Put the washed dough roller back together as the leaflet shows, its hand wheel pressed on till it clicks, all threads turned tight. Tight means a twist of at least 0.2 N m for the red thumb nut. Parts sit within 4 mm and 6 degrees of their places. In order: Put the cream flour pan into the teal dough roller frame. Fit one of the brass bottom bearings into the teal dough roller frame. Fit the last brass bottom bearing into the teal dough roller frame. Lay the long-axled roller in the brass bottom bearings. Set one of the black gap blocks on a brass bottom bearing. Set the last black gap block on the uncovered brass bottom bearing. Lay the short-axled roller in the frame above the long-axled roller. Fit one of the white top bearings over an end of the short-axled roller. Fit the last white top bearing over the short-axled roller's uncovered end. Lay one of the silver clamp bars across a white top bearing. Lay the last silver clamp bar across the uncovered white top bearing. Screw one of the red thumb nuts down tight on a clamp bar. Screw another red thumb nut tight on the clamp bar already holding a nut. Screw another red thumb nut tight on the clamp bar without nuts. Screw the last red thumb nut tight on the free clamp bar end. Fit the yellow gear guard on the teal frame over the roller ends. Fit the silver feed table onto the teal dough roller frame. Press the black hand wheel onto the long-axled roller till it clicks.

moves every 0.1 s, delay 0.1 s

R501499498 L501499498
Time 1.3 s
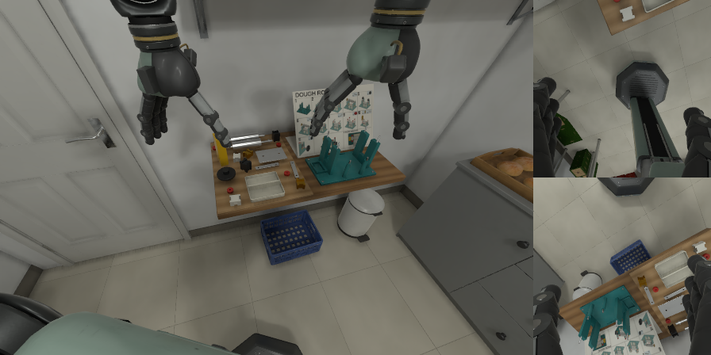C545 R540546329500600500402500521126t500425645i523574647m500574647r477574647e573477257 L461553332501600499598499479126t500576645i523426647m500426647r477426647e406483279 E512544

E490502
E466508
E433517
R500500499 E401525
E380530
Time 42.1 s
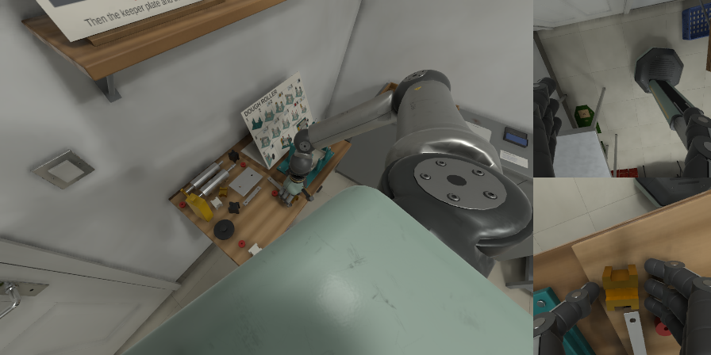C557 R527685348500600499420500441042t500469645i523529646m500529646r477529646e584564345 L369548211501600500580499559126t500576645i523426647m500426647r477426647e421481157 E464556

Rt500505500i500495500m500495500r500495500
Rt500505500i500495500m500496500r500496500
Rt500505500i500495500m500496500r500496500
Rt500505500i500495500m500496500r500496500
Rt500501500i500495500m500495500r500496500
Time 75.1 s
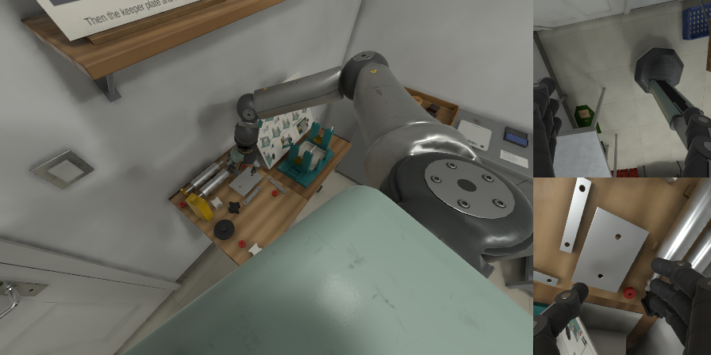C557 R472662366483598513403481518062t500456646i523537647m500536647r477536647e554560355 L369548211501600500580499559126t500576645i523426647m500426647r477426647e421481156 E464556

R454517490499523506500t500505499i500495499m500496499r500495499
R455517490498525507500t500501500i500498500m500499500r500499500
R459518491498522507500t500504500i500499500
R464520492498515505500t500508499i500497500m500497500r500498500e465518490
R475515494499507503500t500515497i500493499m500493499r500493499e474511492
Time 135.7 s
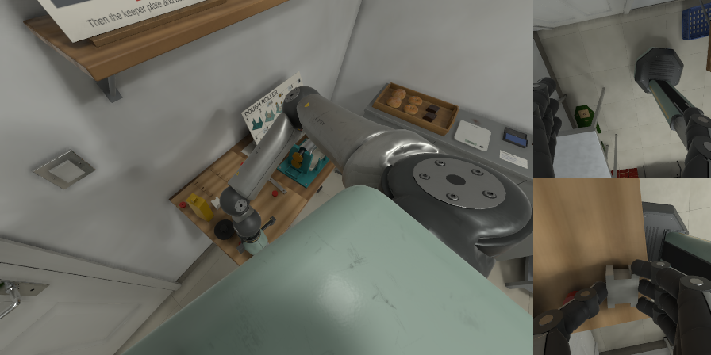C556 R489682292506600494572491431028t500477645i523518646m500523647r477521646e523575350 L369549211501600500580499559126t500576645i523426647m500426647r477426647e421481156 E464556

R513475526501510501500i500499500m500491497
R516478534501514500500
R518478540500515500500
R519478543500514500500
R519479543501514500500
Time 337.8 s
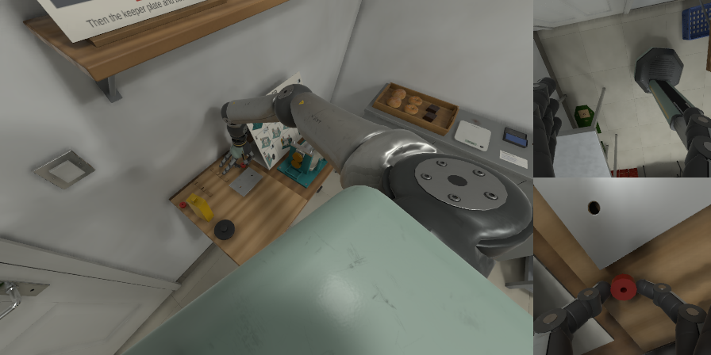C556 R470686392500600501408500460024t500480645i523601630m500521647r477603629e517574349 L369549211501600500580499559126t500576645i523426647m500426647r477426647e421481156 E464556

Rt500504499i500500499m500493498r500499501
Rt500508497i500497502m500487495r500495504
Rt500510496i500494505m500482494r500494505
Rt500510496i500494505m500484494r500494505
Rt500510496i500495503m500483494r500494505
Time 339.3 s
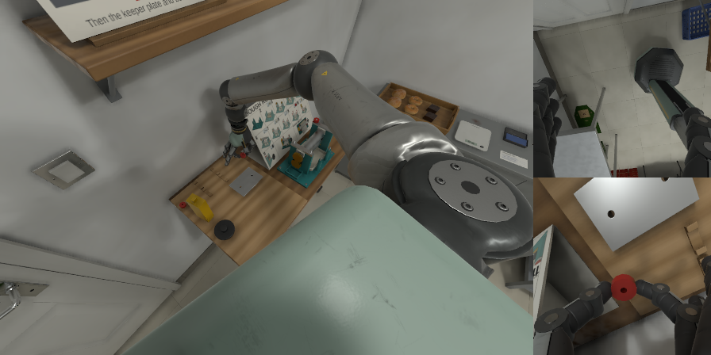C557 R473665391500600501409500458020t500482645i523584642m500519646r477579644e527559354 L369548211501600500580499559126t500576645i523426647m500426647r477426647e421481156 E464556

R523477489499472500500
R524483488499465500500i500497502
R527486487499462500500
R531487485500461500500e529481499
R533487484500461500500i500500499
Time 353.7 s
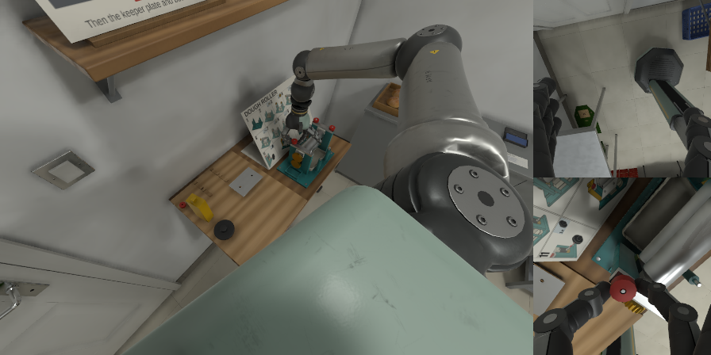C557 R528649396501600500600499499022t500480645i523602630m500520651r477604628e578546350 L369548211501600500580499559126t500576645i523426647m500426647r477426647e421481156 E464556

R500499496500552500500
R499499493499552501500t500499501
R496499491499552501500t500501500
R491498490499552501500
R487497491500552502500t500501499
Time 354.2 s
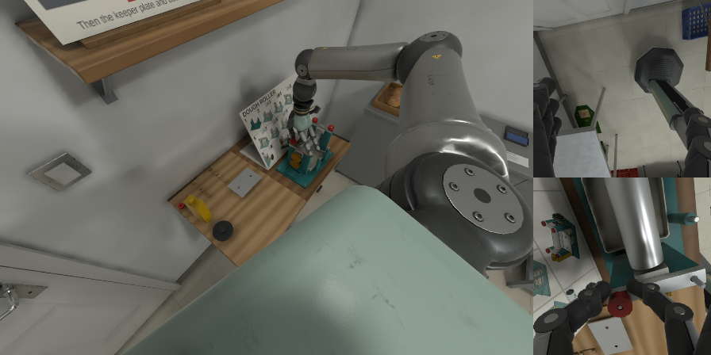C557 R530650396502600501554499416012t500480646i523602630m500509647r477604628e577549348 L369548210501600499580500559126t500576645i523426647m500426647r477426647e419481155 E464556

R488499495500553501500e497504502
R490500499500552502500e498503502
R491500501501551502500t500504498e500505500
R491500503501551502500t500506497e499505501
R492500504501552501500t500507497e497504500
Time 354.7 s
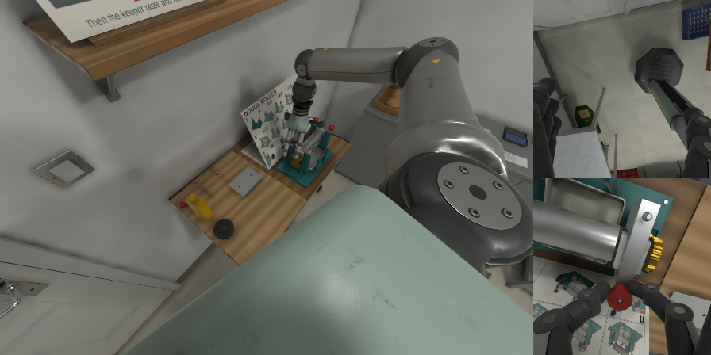C556 R530649395502600499459500409015t500479645i523602630m500512648r477604628e579551350 L369548212501600500581499559126t500576645i523426647m500426647r477426647e420480158 E464556

R493499505502552501500t500507497e499504501
R493499505502552501500t500506499e499502501
R494499506502552501500e498504502
R496499507502552500500e497504502
R498500507502552500500e498500501
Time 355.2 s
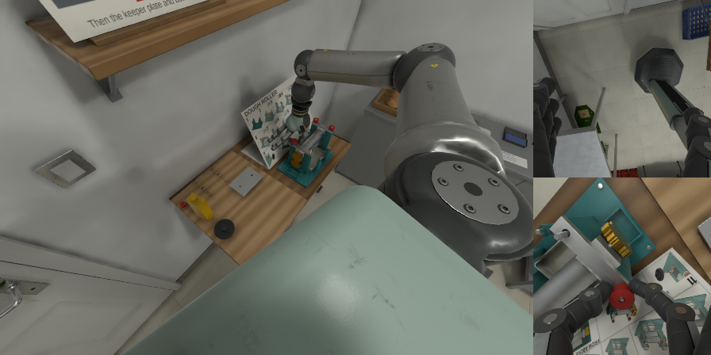C556 R529649395501600499401501484016t500481645i523602630m500515649r477604628e580553350 L369549212501600500581499559126t500576645i523426647m500426647r477426647e420481158 E464556

R500500508502552501500e499498502
R501500508502552500500e499501500
R503500507501552500500t500499500e500502499
R505500506501552500500e500499500
R507500505501552500500e500496501
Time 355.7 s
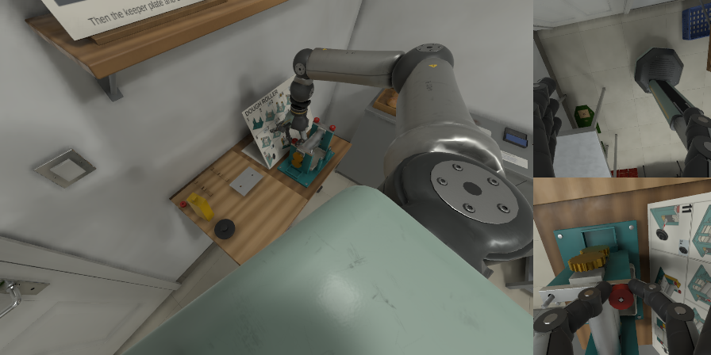C556 R527649395500600499432500573017t500479645i523602630m500514649r477604628e580554350 L369548211501600500580499559126t500576645i523426647m500426647r477426647e421481157 E464556

R508500502501552499500t500502499
R508500500500553499500t500505498
R507501498500552500500t500507497
R506500498500548499500
R506500497500531499500
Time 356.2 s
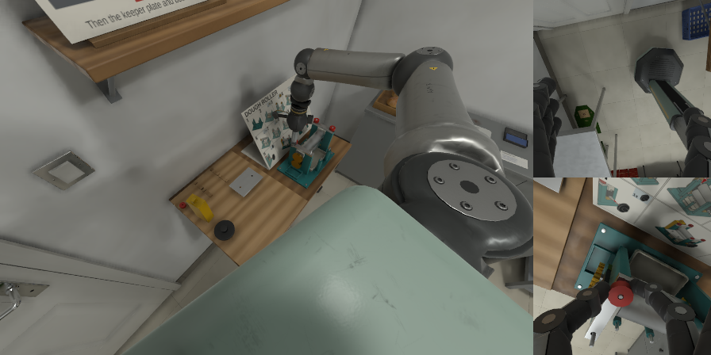C557 R527649396500600500523500597018t500479645i523602630m500515650r477604628e580555348 L369549211501600500580499559126t500576645i523426647m500426647r477426647e421481155 E464556

Rt500502500
Rt500503501
hold
Ri500502498m500493498
R505501495499499499500t500501499i500501499m500498499
R505501495499497499500t500499499i500501500m500500499
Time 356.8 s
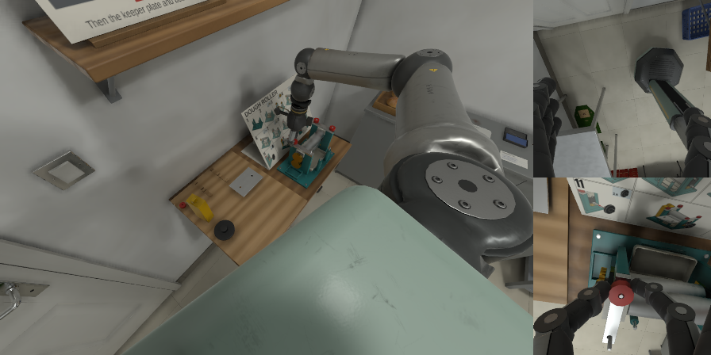C557 R528649396500600501540499591019t500479646i523602630m500516650r477604628e581556348 L369549211501600500580499559126t500576645i523426647m500426647r477426647e421481155 E464556

R505500496499493499500m500500499
R505499497500487499500t500498499
R503499497500472499500i500499501m500499500e498494501
R501499498500456500500t500497499i500498502m500501499
R500499498499449500500t500494500i500499501m500504498
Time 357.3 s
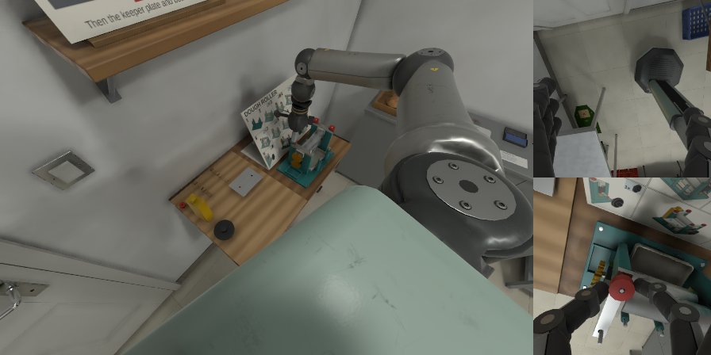C557 R528649395501600500518499598025t500477645i523602629m500520650r477604628e580554348 L369549211501600500580499559126t500576645i523426647m500426647r477426647e421481156 E464556

R500499498499448500500t500491500i500501499m500509497r500499501
R500499499500449500500t500490500m500511496
R500500499500449500500t500493500m500507498e497495501
R500499499500448500500t500497500m500502499
R500498499500449500500t500501500m500499501
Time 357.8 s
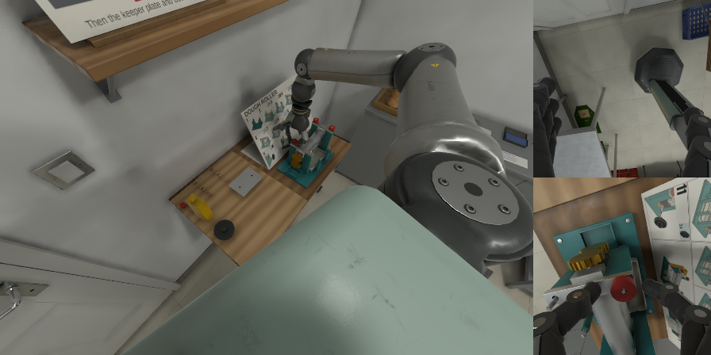C557 R529649395501600500428501570044t500468645i523602629m500529646r477603629e580553349 L369549211501600500580499559126t500576645i523426647m500426647r477426647e421481156 E464556

R501499498500449500500m500498501
R500499499500449500500t500503500e497493502
R500500499500449500500t500503500
R500499499500448500500
R500499498500448500500
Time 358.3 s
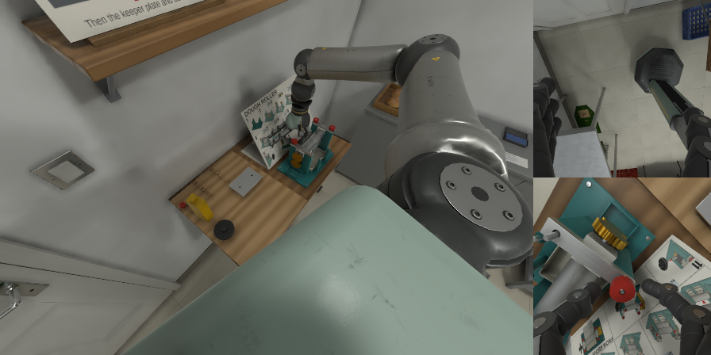C557 R528649395501600500404501471041t500469645i523602629m500528647r477603629e579549349 L369548211501600500580499559126t500576645i523426647m500426647r477426647e421481156 E464556

R500499498500449500500
R501499499500448500500e495495501
R501499499500449500500
R500499499500449500500
R500500498500449500500e497493501
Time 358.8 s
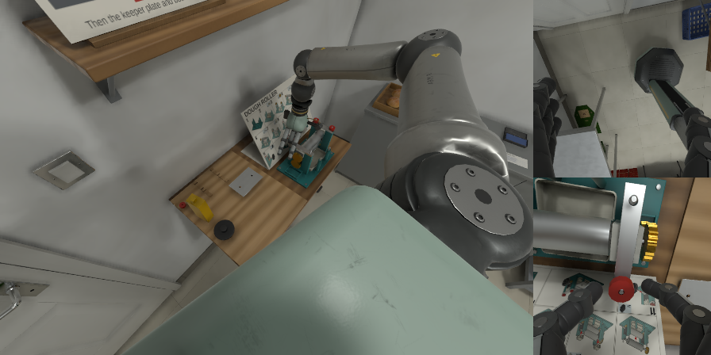C557 R529649395501600500471500404040t500470645i523602629m500528647r477603629e578548349 L369549211501600500580499559126t500576645i523426647m500426647r477426647e421481156 E464556

R500499499500449500500
R500499499500449500500
R500499499500449500500
R501499498500449500500
R501499499500449500500
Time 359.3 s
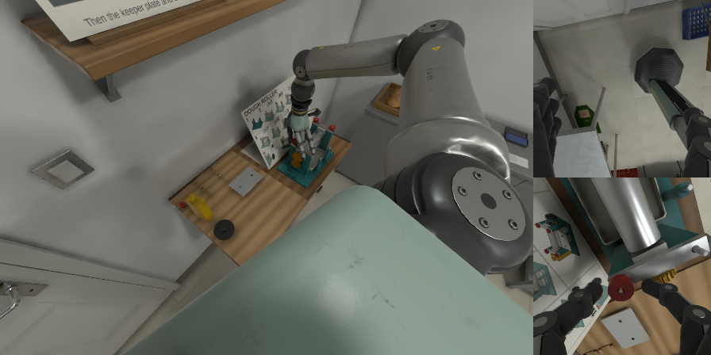C557 R528649395501600500555499417040t500470645i523602629m500528647r477603629e577544350 L369548211501600500580499559126t500576645i523426647m500426647r477426647e421481156 E464556

R500499499500449500500e498500501
R500499499500448500500e502503500
R501500499500449500500
R501499498500449500500
R500499498500448501500
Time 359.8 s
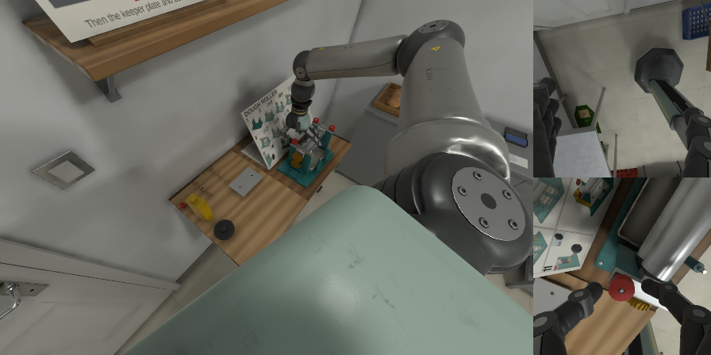C557 R529649395501600500600499509040t500470645i523602629m500528647r477603629e577544350 L369548211501600500580499559126t500576645i523426647m500426647r477426647e421481156 E464556

R500499499500448501500
R500499499500452500500
R500499499500471500500
R500499499500490500500
hold
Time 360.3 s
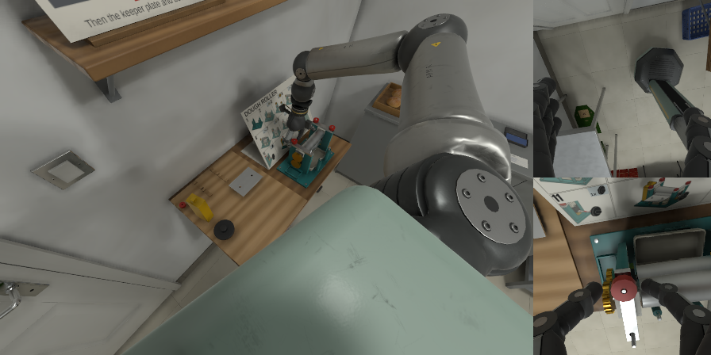C557 R528649395500600500566500575040t500470645i523602629m500528647r477603629e577542350 L369548211501600500580499559126t500576645i523426647m500426647r477426647e421481156 E464556

hold
Rt500510500i500501499m500492500r500501499
Rm500489501
Rm500488501
Rm500487499
Rm500486498
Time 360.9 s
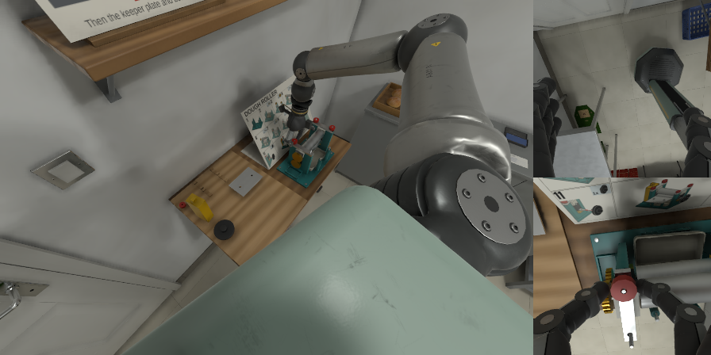C557 R528649395501600500566499575023t500479645i523603628m500520648r477604628e577542350 L369548211501600500580499559126t500576645i523426647m500426647r477426647e421481156 E464556

Rm500485497
Rt500503500
Rt500504500
Rt500506499
Rt500508498
Rt500508497
Rt500509496
R499500497500503500500
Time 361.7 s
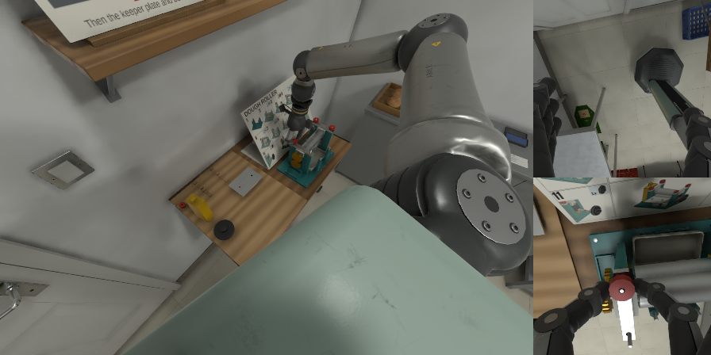C557 R529649396501600501566499575020t500480646i523603628m500518650r477604628e577542350 L369548211501600500580499559126t500576645i523426647m500426647r477426647e421481156 E464556

R500500497500522500500
R500500498500542500500e498503501
R500500498500551500500
R500499498500552500500
R500500498500553501500
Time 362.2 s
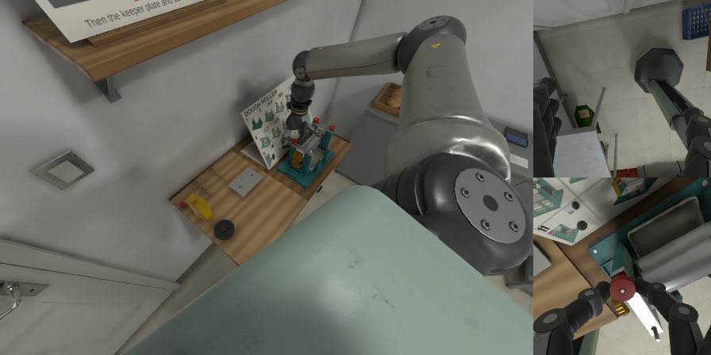C557 R528649395501600501595499532020t500481645i523603628m500518650r477604628e577544350 L369548211501600500580499559126t500576645i523426647m500426647r477426647e421481156 E464556

R500500498500552501500
R501500496499553500500t500500501
R499500493499552501500e499505500
R496499491499552501500t500499501e501503501
R492499490499552502500t500501500e499504501
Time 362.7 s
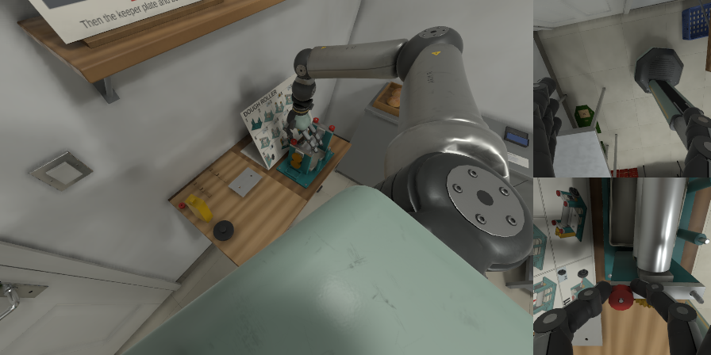C557 R530649396502600501572499430016t500479646i523603628m500513649r477604628e578547348 L369548211501600499580500559126t500576645i523426647m500426647r477426647e420481154 E464556

R488498491500553502500t500501499
R490498495501553501500
R489498499500552502500t500503498
R490498502500551502500t500505498
R490498503501552502500t500506497
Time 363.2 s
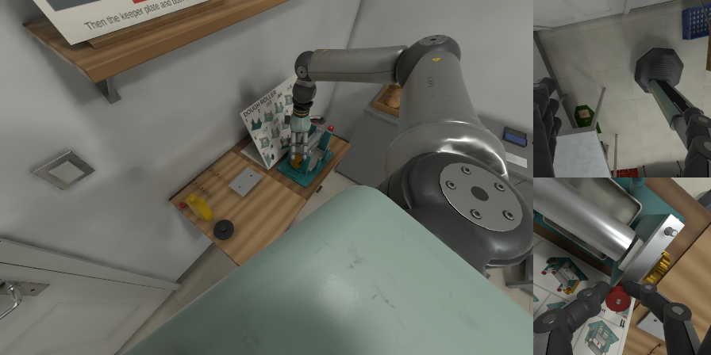C556 R530650395502600500489500401012t500479645i523603628m500508647r477604628e579550349 L368549211501600500580499559126t500576645i523426647m500426647r477426647e419481157 E464556

R491499504502552501500t500506497
R492499505502552501500t500506498e498502502
R493498506502552501500t500505499e498502502
R494498507502552501500e499502500
R496498508502553501500
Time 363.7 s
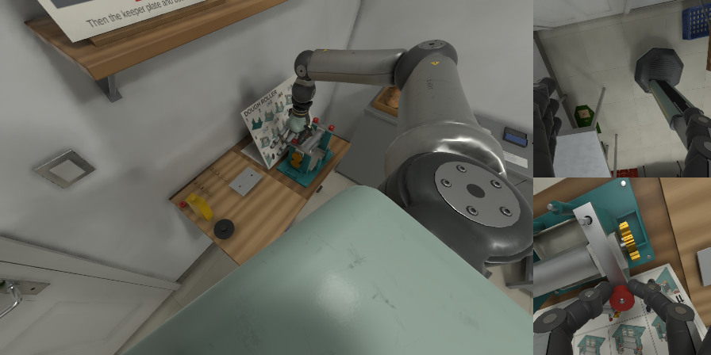C556 R529649394501600499411501454013t500482644i523603628m500513648r477604628e579552350 L369548212501600500581499559126t500576645i523426647m500426647r477426647e420481158 E464556

R498499509502553500500
R500499509502553500500
R502499508502553500500e499496501
R504499508502553500500t500498500e499494501
R506499507502553500500t500497501
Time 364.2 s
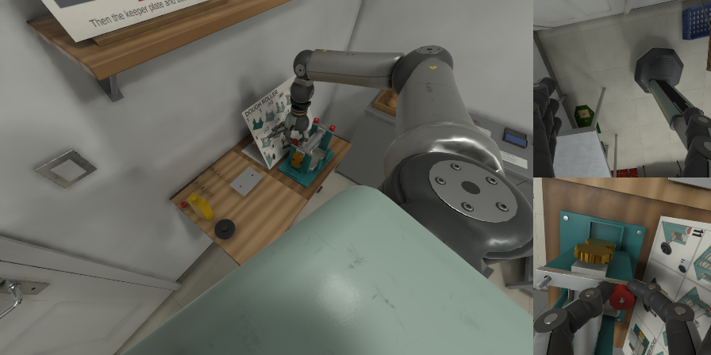C556 R527649394501600499418501558013t500481645i523603628m500512648r477604628e580553350 L369549211501600500580499559126t500576645i523426647m500426647r477426647e421481157 E464556

R509499506501553499500t500497501
R512499506501554499500t500498501e501498500
R514499505501554499500t500501500e502497500
R515499503501554498500e501500500
R517499502501551497500
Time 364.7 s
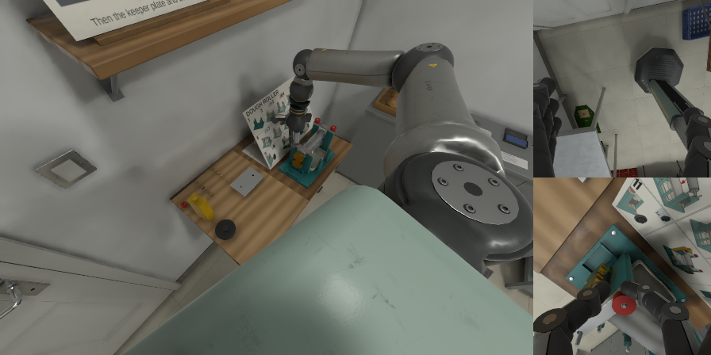C557 R526649395498600499503501600008t500479645i523603628m500505646r477604628e581553349 L370549211501600500581499559126t500576645i523426647m500426647r477426647e423480156 E464556

R517499499500532497500
R512501494499511498500
R507501494500502499500t500503499
Rt500506498
R505501495t500508497
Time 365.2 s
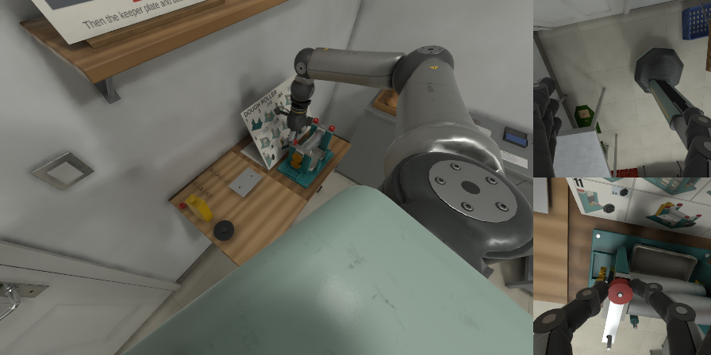C557 R527649396499600501541500591020t500478646i523603628m500515649r477604628e580554348 L369549210501600500580499559126t500576645i523426647m500426647r477426647e421481155 E464556

Rt500507497m500492497
R505501496499498499500t500501499m500497499
R506500496499497499500t500498501m500499500
R505500496499494499500t500497501m500499500
R504500497500488500500m500499500
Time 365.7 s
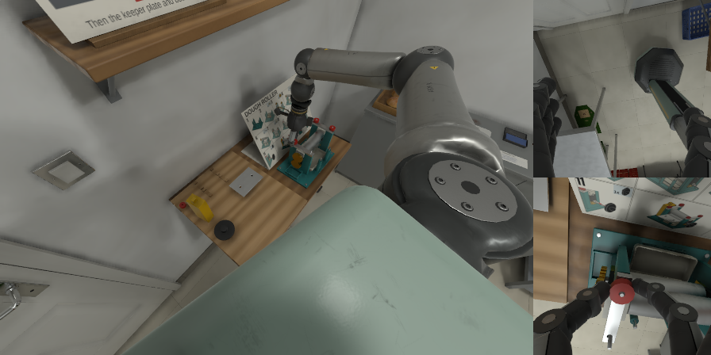C557 R528649395500600501539499592022t500478645i523603628m500518650r477604628e581554348 L369549211501600500580499559126t500576645i523426647m500426647r477426647e421481155 E464556

R502499498500472500500t500498500m500499499
R501499499499456499500t500496500m500501499
R499499499499449499500t500494500m500505498e495496501
R499499499500447500500t500492499m500509496r500499501
R500499498500448500500t500492499i500500501m500511496e498493502
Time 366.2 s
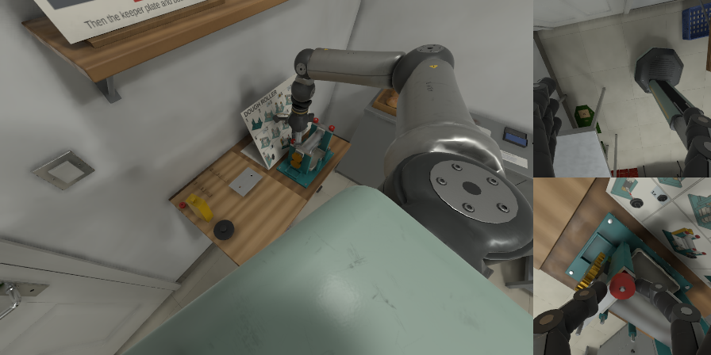C557 R528649395501600500470500596031t500473646i523603628m500522649r477604628e580553349 L369548211501600499581499559126t500576645i523426647m500426647r477426647e421481156 E464556

R501499498500449500500t500495499m500506498
R500499499500449500500t500498499m500502500
R500499499500448500500t500501500m500499501
R500499499500448500500t500502500
R501499499500448500500t500503500e497494500
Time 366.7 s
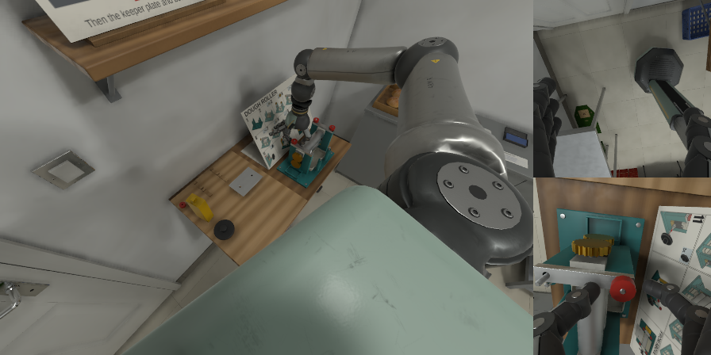C557 R528649395501600500404500528043t500468645i523602630m500529646r477603629e579551349 L369548211501600500580499559126t500576645i523426647m500426647r477426647e421481156 E464556

R500499499499448500500m500499500
R499499498500448500500
R501500498500449500500
R501499499500449500500e496494501
R500499499500449500500
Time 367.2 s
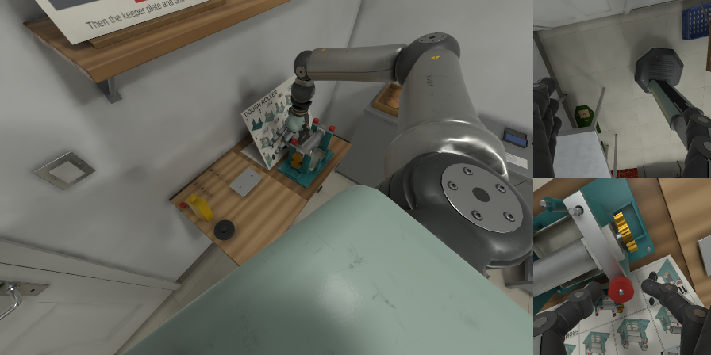C557 R529650395501600500423500436040t500470645i523602630m500528647r477603629e579548349 L369549211501600500580499559126t500576645i523426647m500426647r477426647e421481156 E464556

R500499499500448500500
R501500498500448500500
R500499499500448500500e497491501
R500499499500448500500
R500498499500449500500e498500501
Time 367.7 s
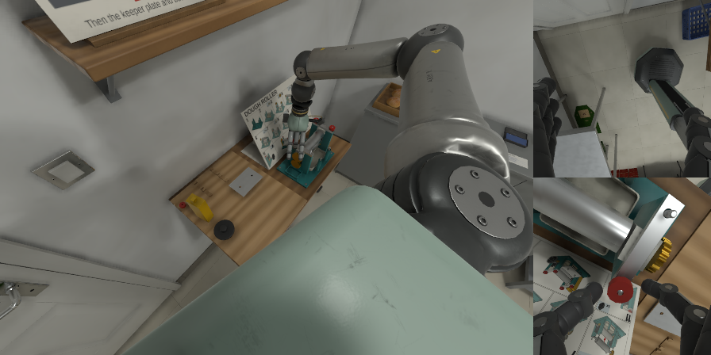C557 R529649395501600500501500400040t500470645i523602630m500528647r477603629e578545349 L369548211501600500580499559126t500576645i523426647m500426647r477426647e421481156 E464556

R501499499500449500500
R501500499500448500500
R500499499500449500500e498501501
R500499498500448500500
R501499498500448500500
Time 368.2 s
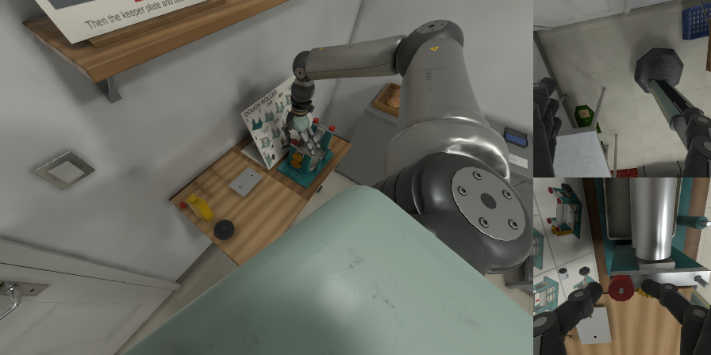C557 R528649396501600500584499445040t500470645i523602630m500528647r477603629e577545350 L369549211501600500580499559126t500576645i523426647m500426647r477426647e421481156 E464556

R500499499500449501500e500502500
R500499499500448501500
R501499499500449500500
R500499499500448500500
R500499499500452500500
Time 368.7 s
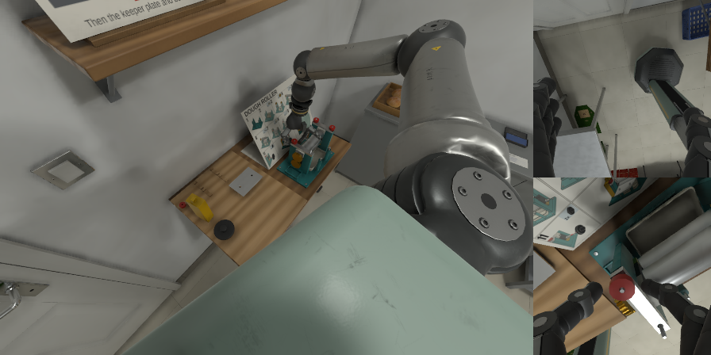C557 R528649395501600500592499540040t500470645i523602630m500528647r477603629e577544349 L369548211501600500580499559126t500576645i523426647m500426647r477426647e421481156 E464556

R500499498500471500500
R500499498500490500500
hold
hold
Rt500510500i500502498m500490500r500501499
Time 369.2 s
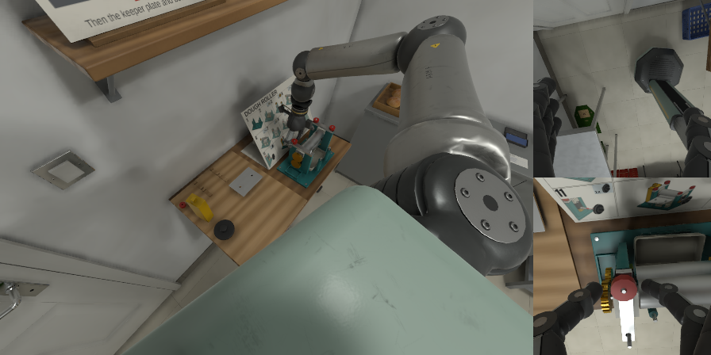C557 R528649395501600500564500577040t500470645i523602630m500528647r477603629e577543350 L369548211501600500580499559126t500576645i523426647m500426647r477426647e421481156 E464556

Rm500489501
Rm500489501
Rm500488500
Rm500488499
Rt500503500m500487499
Rt500504500m500486498
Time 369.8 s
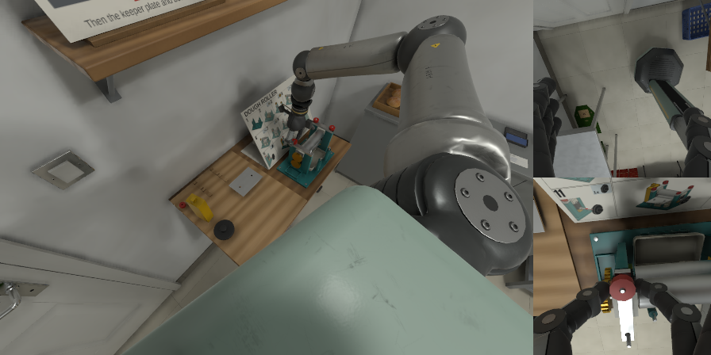C557 R528649396501600500564499576023t500479645i523602630m500519649r477604628e577543350 L369548211501600500580499559126t500576645i523426647m500426647r477426647e421481156 E464556

Rt500506499
Rt500508498
Rt500510497
Rt500511496m500487496
hold
R500501498500503500500
R500501498500522500500e497499501
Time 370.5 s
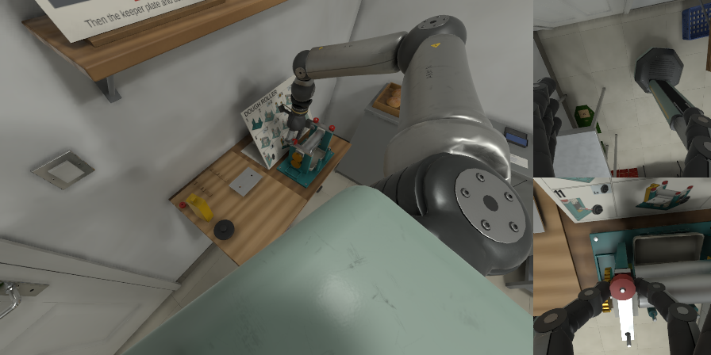C557 R528649396501600500565499576021t500480645i523602630m500519650r477604628e577543350 L369548211501600500580499559126t500576645i523426647m500426647r477426647e421481156 E464556

R500500498500542500500
R500500499500551501500
R501500499500553501500
R501500499500552500500
R501500499500552500500t500499500
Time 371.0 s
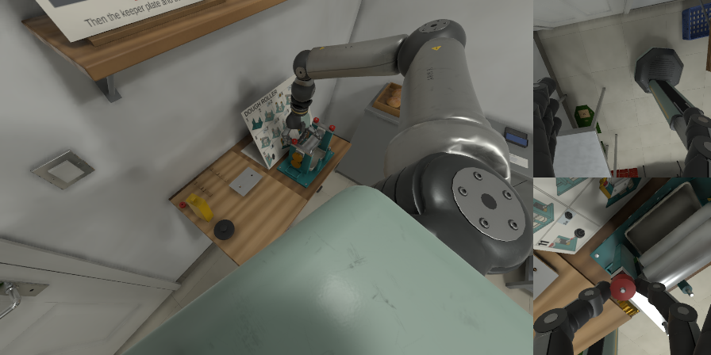C557 R528649396501600501600499505021t500481645i523602630m500519650r477604628e578546349 L369548211501600500580499559126t500576645i523426647m500426647r477426647e421481156 E464556

R501500497500553500500
R500500494499553501500
R497500492499553501500t500502499e499504501
R492499491499553501500t500503499e496503502
R488498491500552502500e498504501
